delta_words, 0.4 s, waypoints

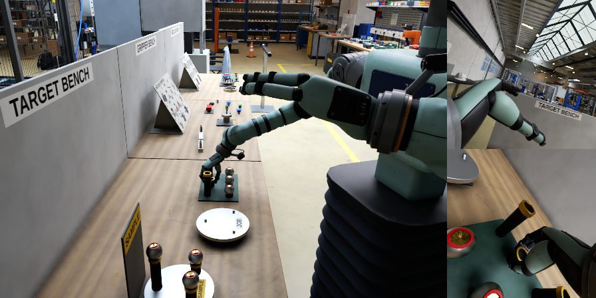R -36 638 1187, 1 100 0, -95 1 -31, 19, tips 13 23 104, 20 55 105, 5 55 105. L 74 103 421, -46 23 86, 85 38 36, 81, tips 13 10 103, 18 -89 104, 3 -89 105. Base. Camera 672, 1 39 92, 100 -2 0

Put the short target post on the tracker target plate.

R up 60 ccw 18 close 15t500510498i499495499m500494498 L right 1 away 1 tipaway 0 B500501501
